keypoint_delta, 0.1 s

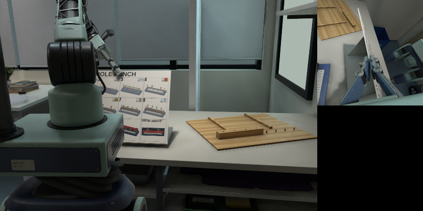R -171 164 1215, 58 66 -48, -16 -49 -86, 2. Base. Camera 439, -1 25 97, 100 2 0

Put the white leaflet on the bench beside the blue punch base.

R499505498501496496502500503 B500500500
